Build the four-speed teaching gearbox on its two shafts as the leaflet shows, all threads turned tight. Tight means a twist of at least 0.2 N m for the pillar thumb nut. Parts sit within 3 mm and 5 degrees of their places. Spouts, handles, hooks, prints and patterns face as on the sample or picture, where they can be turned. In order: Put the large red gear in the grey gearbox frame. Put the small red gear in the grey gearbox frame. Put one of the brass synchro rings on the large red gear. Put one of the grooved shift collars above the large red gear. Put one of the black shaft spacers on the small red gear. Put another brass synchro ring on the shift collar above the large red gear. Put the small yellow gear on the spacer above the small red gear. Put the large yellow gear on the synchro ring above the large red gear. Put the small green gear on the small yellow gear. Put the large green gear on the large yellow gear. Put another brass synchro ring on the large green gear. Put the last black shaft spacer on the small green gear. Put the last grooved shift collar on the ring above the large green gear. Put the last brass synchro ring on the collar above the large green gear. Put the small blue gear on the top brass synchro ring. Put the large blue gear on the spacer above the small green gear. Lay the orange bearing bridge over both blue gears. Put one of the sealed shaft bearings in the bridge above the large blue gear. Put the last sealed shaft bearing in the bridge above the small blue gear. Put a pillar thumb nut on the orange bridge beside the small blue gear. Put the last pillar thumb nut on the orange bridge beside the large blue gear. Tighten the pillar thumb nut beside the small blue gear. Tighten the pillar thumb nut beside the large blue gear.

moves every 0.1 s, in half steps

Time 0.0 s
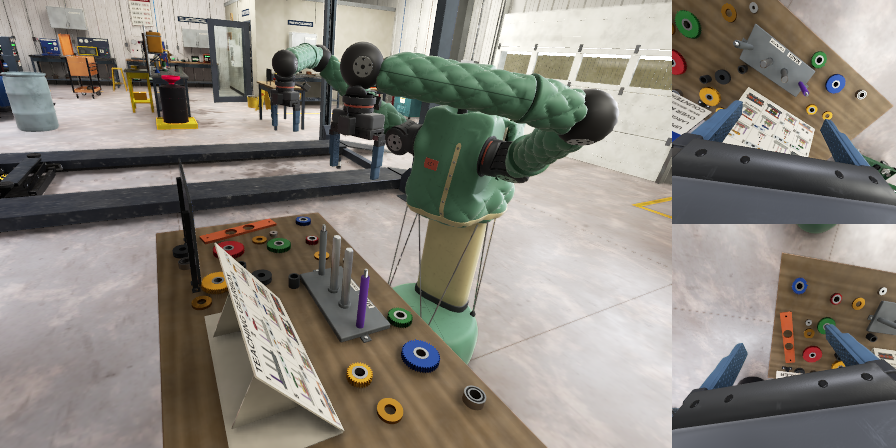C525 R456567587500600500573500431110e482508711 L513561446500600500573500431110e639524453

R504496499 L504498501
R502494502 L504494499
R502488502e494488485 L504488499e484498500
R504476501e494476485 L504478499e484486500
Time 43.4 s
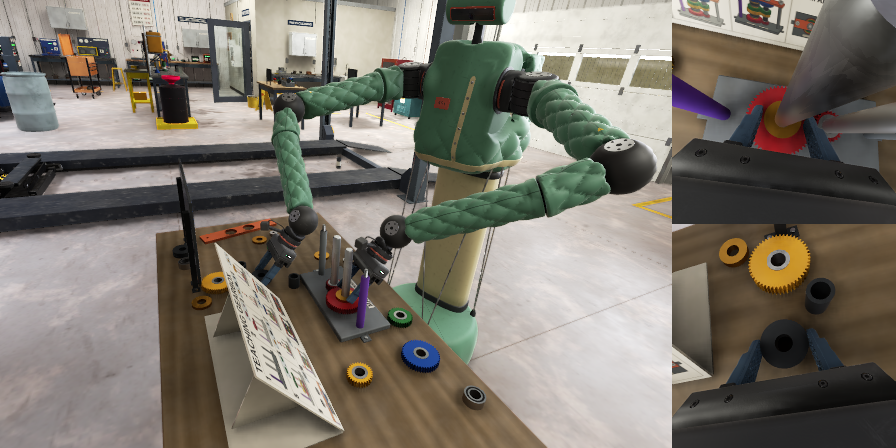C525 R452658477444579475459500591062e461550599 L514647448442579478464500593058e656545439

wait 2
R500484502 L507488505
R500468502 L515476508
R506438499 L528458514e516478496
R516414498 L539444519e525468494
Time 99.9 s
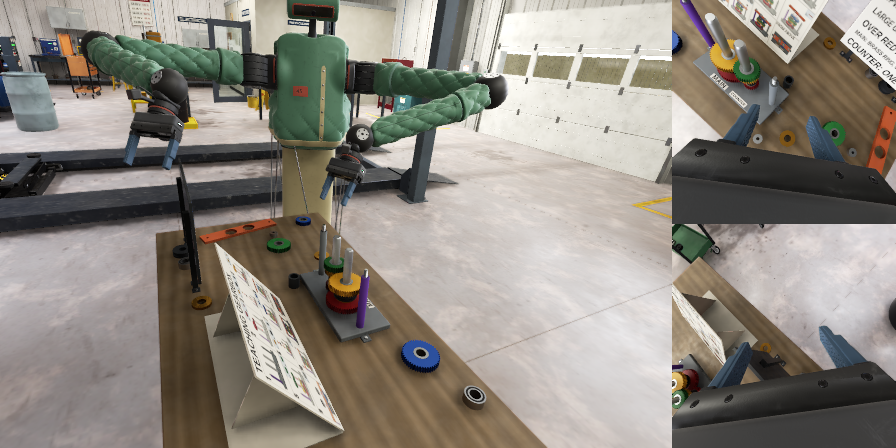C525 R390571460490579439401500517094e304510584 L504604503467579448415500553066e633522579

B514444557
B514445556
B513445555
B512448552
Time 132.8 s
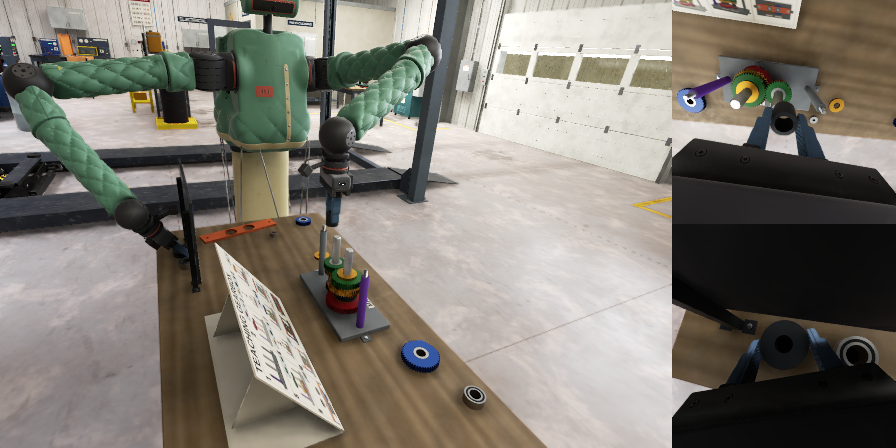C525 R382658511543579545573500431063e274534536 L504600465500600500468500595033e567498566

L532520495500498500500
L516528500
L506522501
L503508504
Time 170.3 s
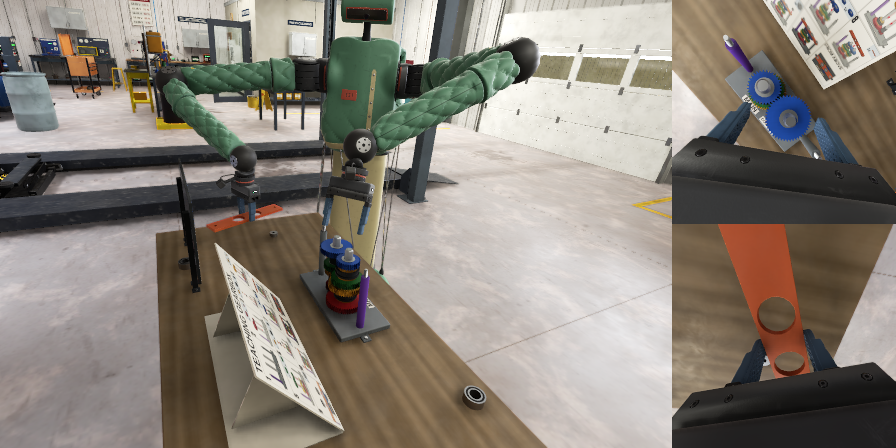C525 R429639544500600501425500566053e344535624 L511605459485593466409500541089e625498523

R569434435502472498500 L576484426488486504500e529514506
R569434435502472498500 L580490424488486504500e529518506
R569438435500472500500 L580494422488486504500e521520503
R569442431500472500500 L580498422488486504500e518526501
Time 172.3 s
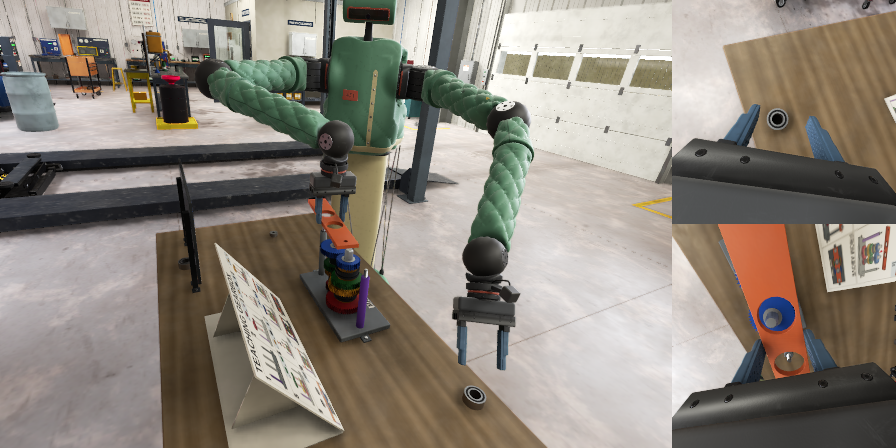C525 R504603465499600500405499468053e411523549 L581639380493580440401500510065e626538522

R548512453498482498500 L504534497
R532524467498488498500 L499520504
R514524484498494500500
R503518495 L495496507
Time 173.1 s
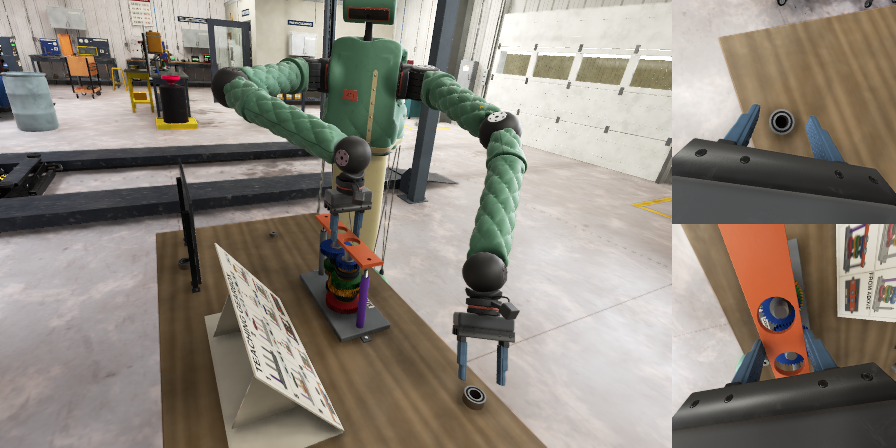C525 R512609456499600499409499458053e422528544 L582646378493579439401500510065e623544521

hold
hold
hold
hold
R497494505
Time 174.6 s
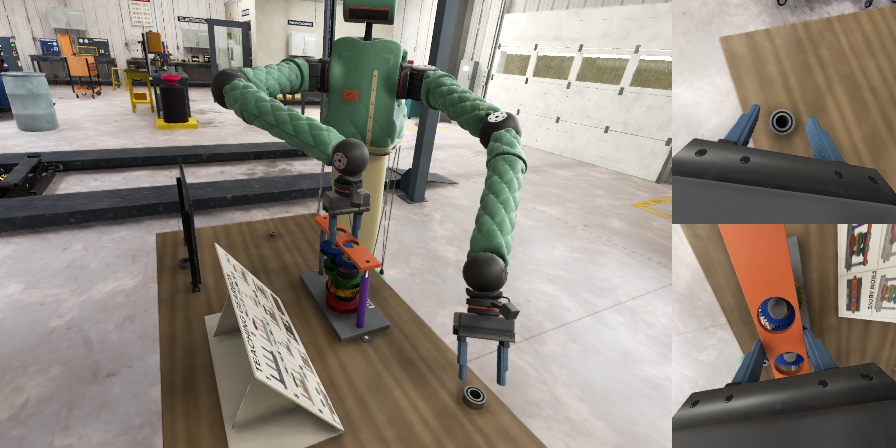C525 R511611456500600500409500458053e422529544 L582646378493579439401500510065e623544521

R498506502
R498504502
R498504502e525516490
R498504502e525516490
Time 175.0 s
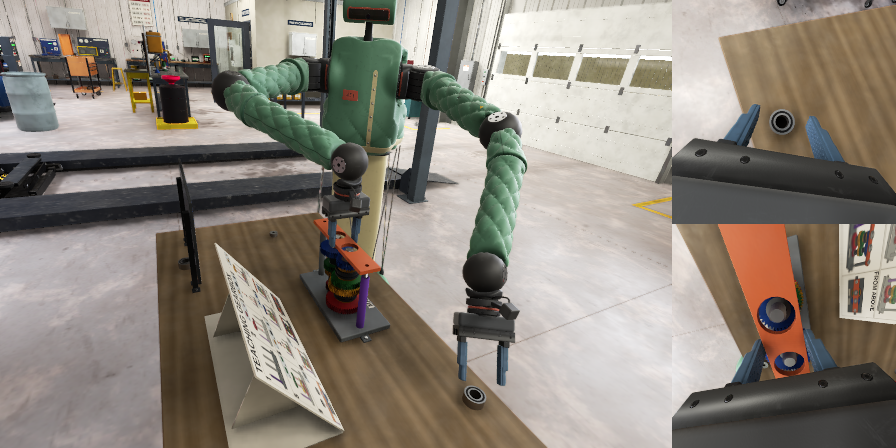C525 R511613456500600500409500458053e422530544 L582646378493579439401500510065e623544521

R498504502500500500500e523514493
R498506502
R498506502
hold
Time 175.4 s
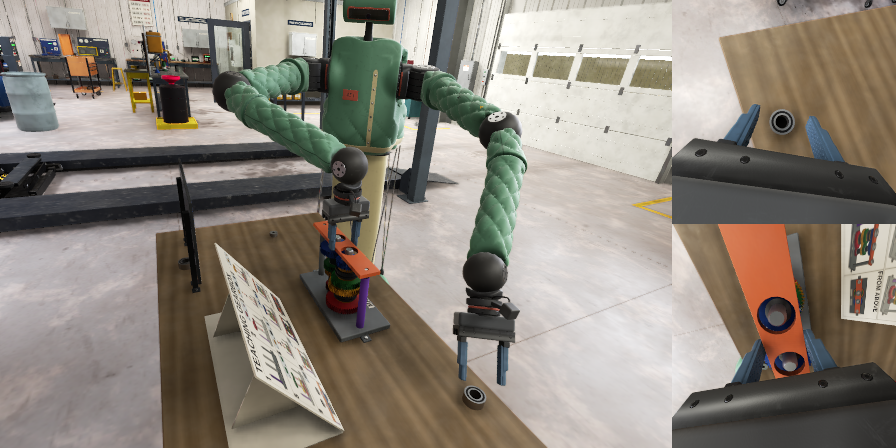C525 R511616456500600501409500458053e423531544 L582646378493579439401500510065e623544521

R498496502
hold
hold
R498498502 L495502505
R498504502 L493514505498500498500
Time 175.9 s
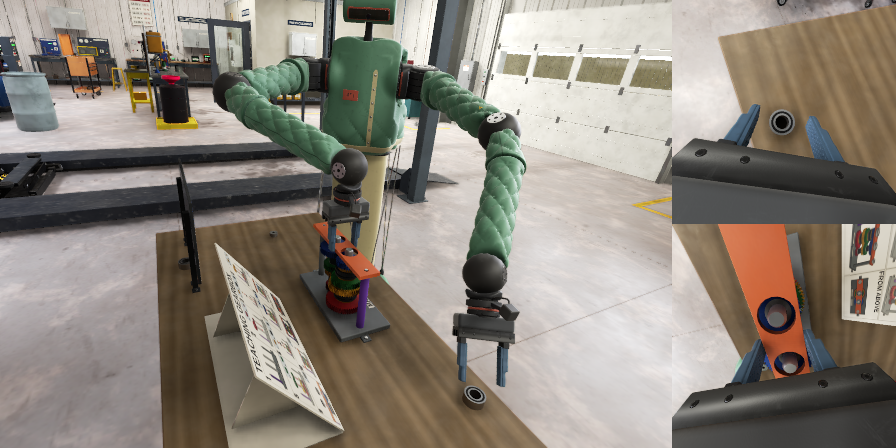C525 R511617456500600500409500458053e423531544 L581647378494579439401500510065e623545521

R498508502 L493528505
R498504500 L495530505
R498500502 L495528507
L497514507
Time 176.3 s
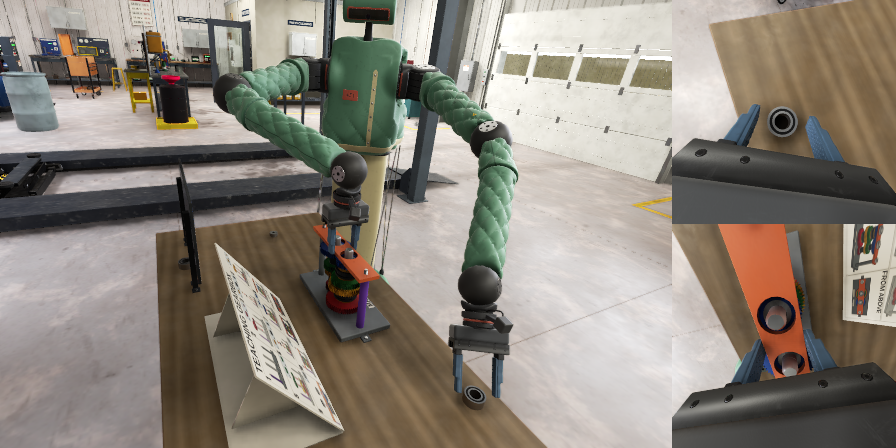C525 R511619456500600500409500458053e423532544 L581654378494579439401500510065e618551522

R498496502 L497506508
hold
hold
R498498502500500500510 L495488509498500500465
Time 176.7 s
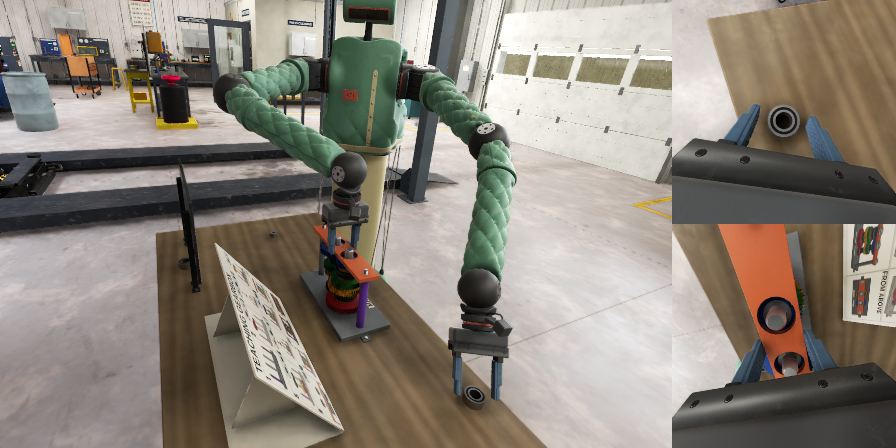C525 R511619456500600500409500458053e423532544 L581656378494579439401500510065e617553522

R498498502500500500505
hold
hold
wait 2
R498484502 L497478507
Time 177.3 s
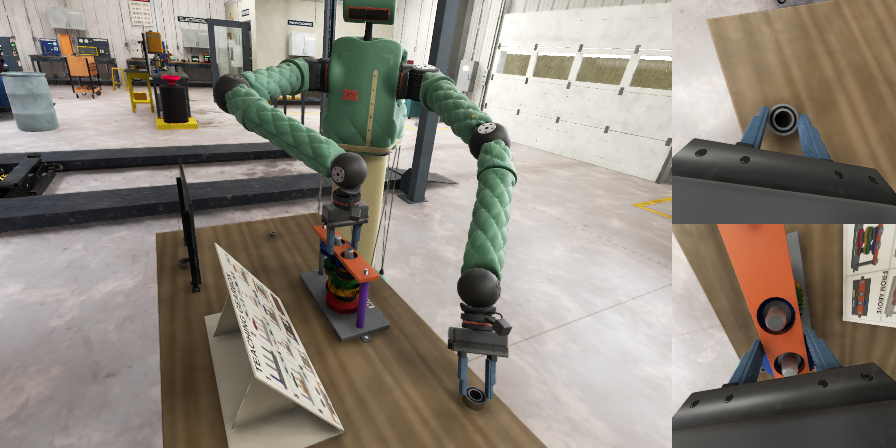C525 R511619456500600500409500458058e423533544 L581655378494579439401500510042e618553522

R498470502 L495462507
R496450503500498500500 L490438514
R487436506 L480422527500504498500
R463428509498494498500 L464410542500508498500e522444499
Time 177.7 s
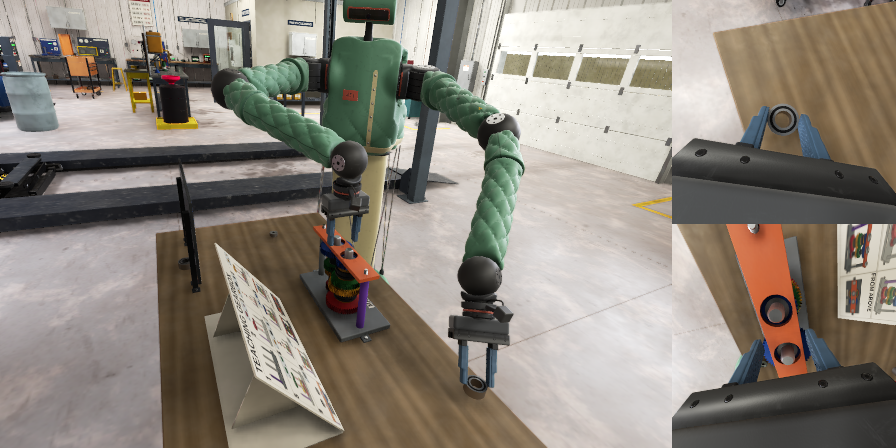C525 R510610456500600500410500457058e421528544 L579646380493578438401500511042e624543521

R437432513498488498507 L448414558500512500500e524442499
R413440515496484499500 L439420567500514500500e523444503
R403450516495482497500 L437422570500514500500
R401458514495482495500 L437424570502514500500
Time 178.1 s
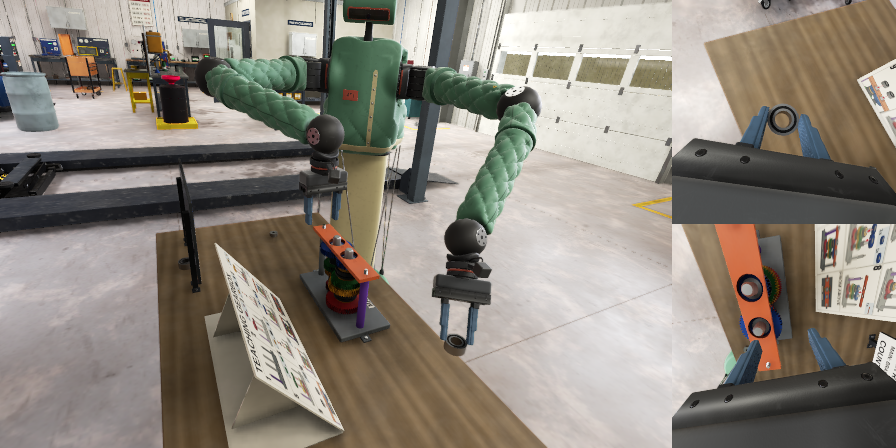C525 R494598459502600497415500448065e406521551 L568629392488578439402500520042e634525523

R399462515495482495500 L437424570502514500500
R401464516493480495500 L439426569500514500500
R399464515491480493500 L438426572500516500500e505462503
R399466515489480492500e431504552 L438426572502514500500e498462502
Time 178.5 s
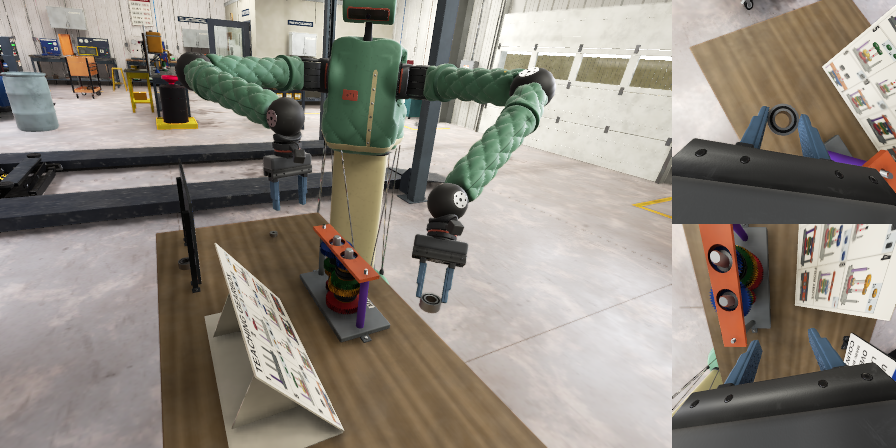C525 R473591461507600492423500436065e388520563 L556614406482578440405501530042e641513526

R397466515488478488500e431506556 L436428572502514500500e496464503
R397468513486476486500 L430436577500512500500e494472501
R401474512486478484500 L431448579500510500500e488478498
R400474510485476482500 L427464581500508500500e481484495
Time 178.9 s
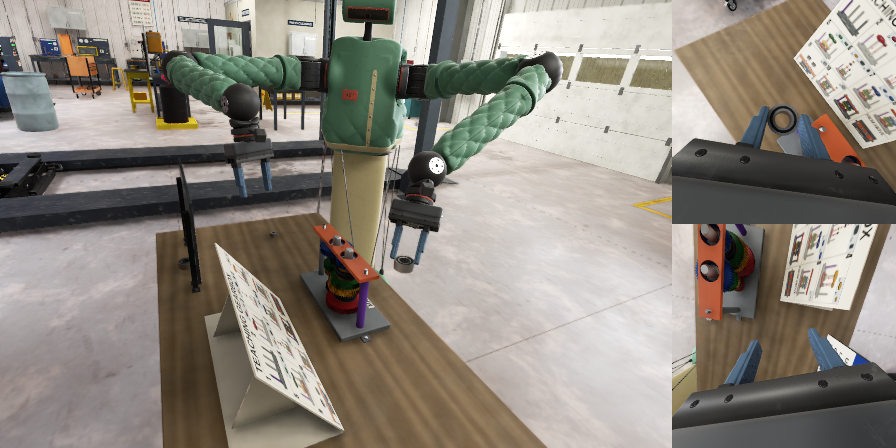C525 R454585464516598485433500425065e370520579 L543602420477578442407501538042e644503528

R401476512487476480500 L427478583502506500500e472490490
R401480512487476480500 L425488586502504500500e468498486
R401482512487474480500 L425492586500504500500e465504485
R401484514487472478500 L424496590e459508482
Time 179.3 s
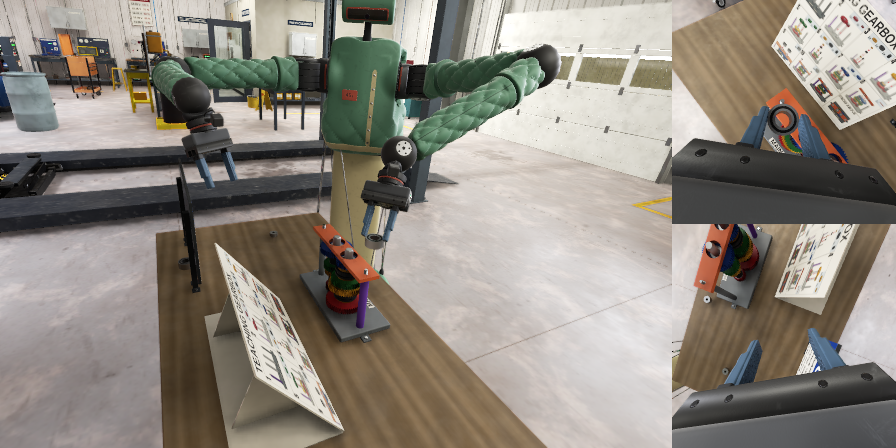C525 R433581466533592480448500415065e358525594 L528598437475579444409501541042e641500528

R401484514489472479500 L428498587e457506482
R399490517491470479500 L429500585e455512480
R404494518493468481500 L436504578e455516480
R406506520495468482500 L452518561e455522480
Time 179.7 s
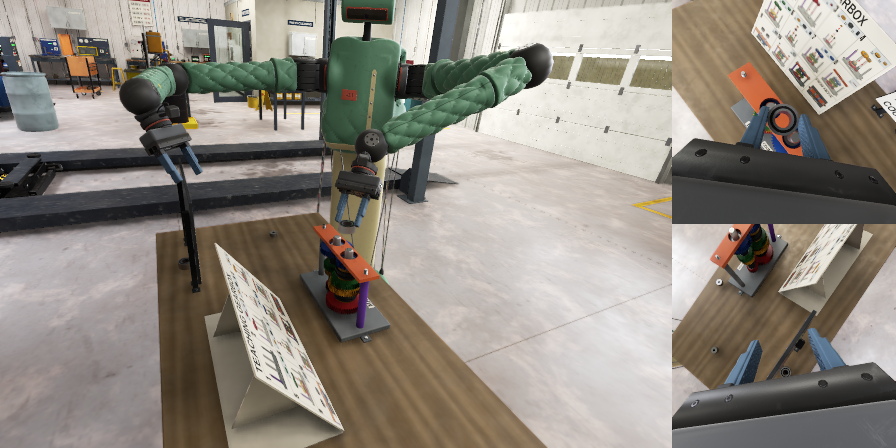C525 R411579470551584482467500406065e352531604 L512598455475579443409501542042e634500525

R406518522495470482500 L466530543
R417536524498476484500 L483532523
R425554527498480486500 L497522510
R438572529499484490500 L503508506
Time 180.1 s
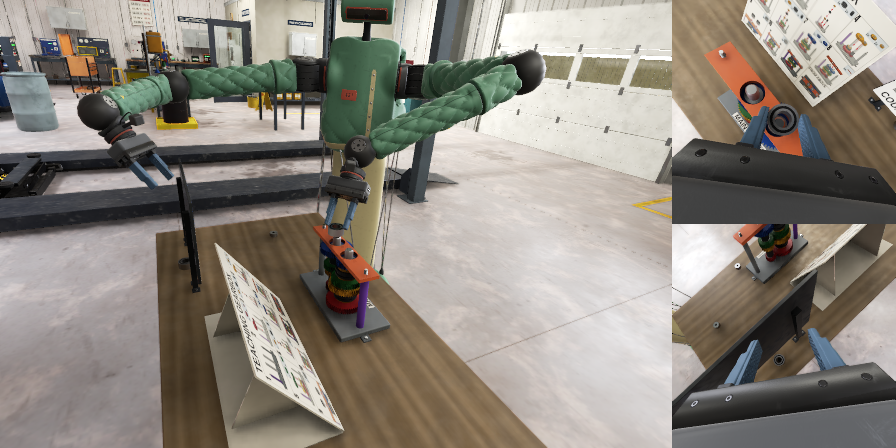C525 R389587475565575493488500401065e351538607 L506605463475579444409501542042e630505523

R450582529499490494500 L503500504
R460590530499494496500
R466594529499496496500
R474596528499496496500e518544483
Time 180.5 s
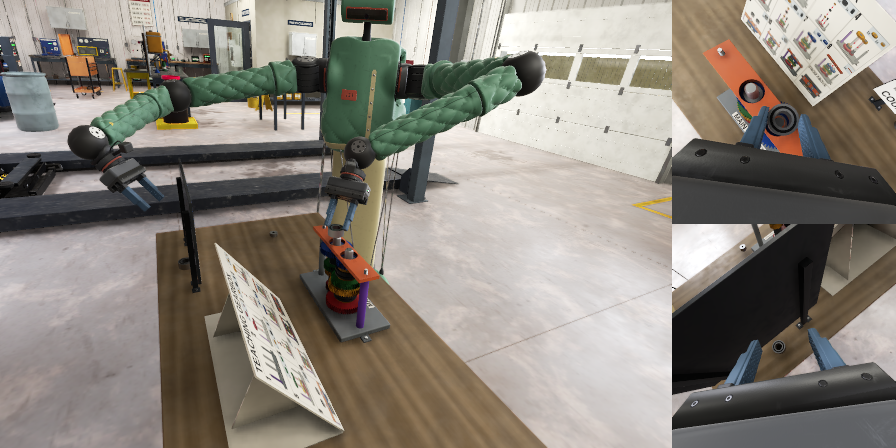C525 R379606481569572496494500400065e351546610 L506606463475579444409501542042e630505523

R478600529499496496500e519544479
R484600529499494496500
R492600529499494494500
R506596529501492494500
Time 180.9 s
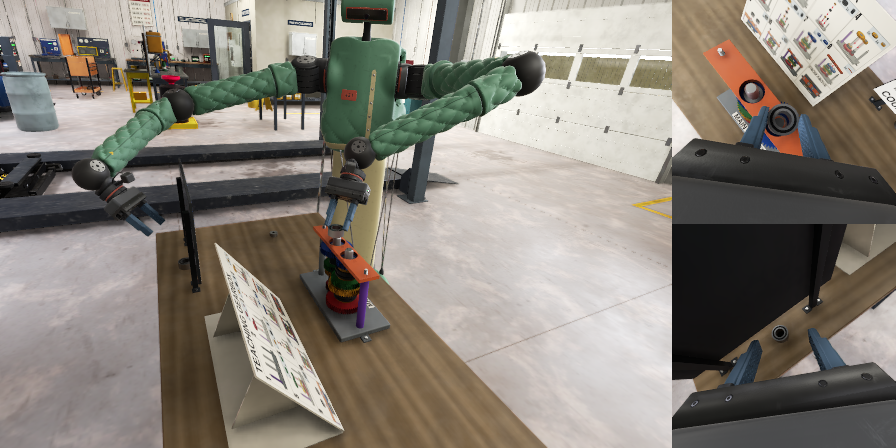C525 R376625486571570498498500400065e353555610 L506606463475579444409501542042e630505523

R518586526501492494500
R529572520499494496500
R530554514500496498500
R527532508
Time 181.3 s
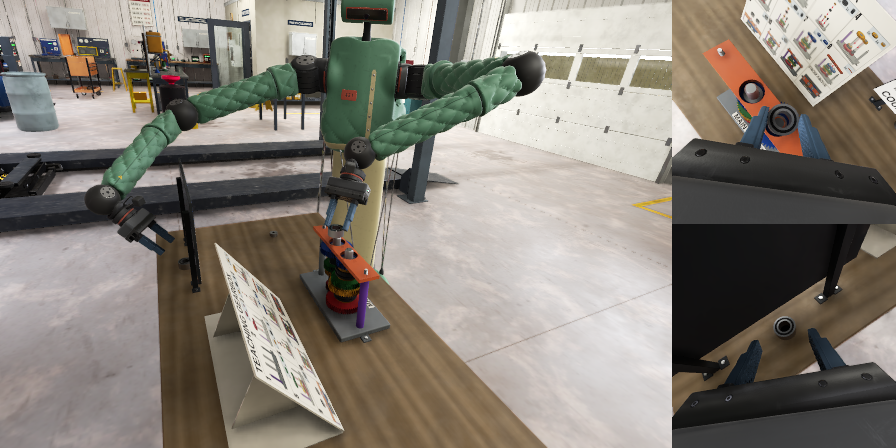C525 R380644491574567502503500400065e356563609 L506606463475579444409501542042e630505523

R521516503
R510504503
hold
hold
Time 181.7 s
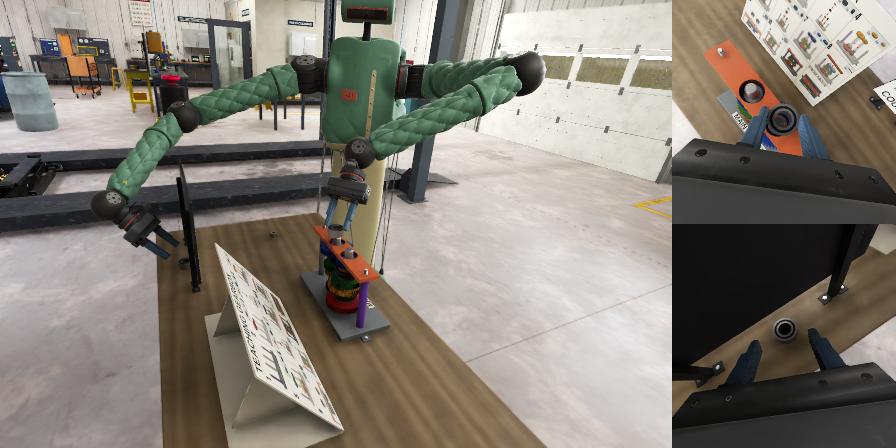C525 R383647491574567503503500400065e357565608 L506606463475579444409501542042e630505523

hold
hold
hold
R506496501
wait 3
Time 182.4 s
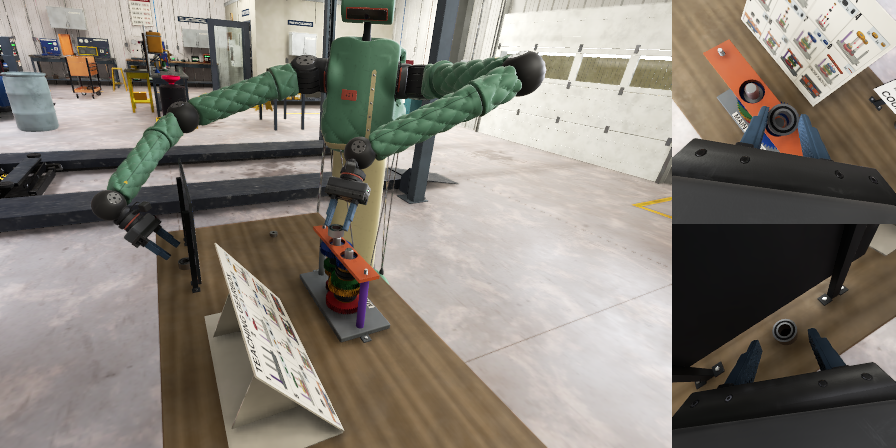C525 R383647491574567503503500400065e357565608 L506606463475579444409501542042e630505523

R510500503
R518508501
R527516502
R531520504e521516477
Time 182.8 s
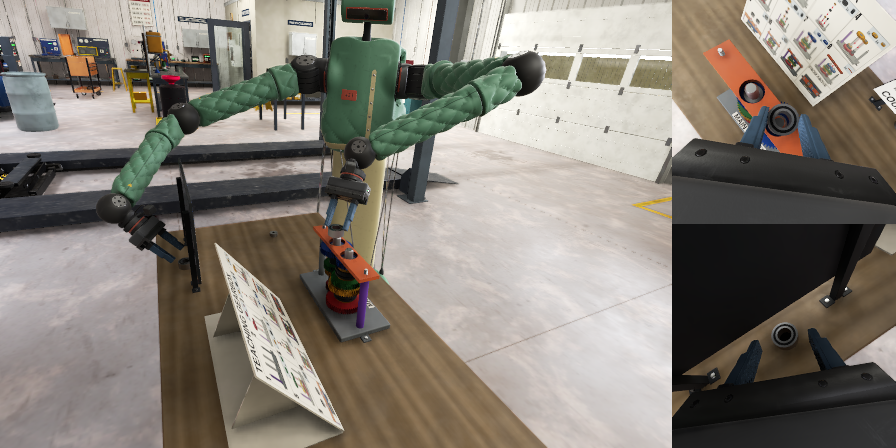C525 R386649491574567503503500400065e358566608 L506606463475579444409501542042e630505523

R533522503
R529518502
R523514505
R517508504
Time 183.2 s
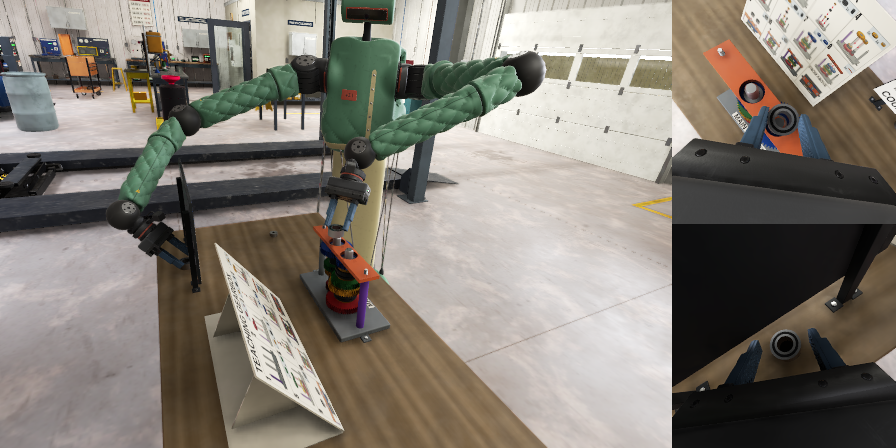C525 R392654491574567503503500400065e358568608 L506606463475579444409501542042e630505523

R510502503
hold
R502496502
R502496502498502500465
